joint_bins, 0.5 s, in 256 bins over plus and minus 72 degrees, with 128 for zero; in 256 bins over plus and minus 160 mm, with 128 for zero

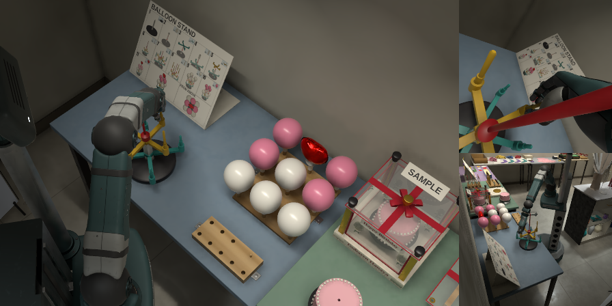R joints -74 43 89 10 -5, 234 645 190, 6 2 -100, 21 98 3, 21, tips 15 29 124, 20 64 124, 4 67 125. Torso joints 637. Base. Camera 243 -533 1597, 11 57 -82, 98 -18 1

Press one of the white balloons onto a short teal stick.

128 119 125 140 128 61 128 128 129 129 127 128 128 127 128 128 128 128 128
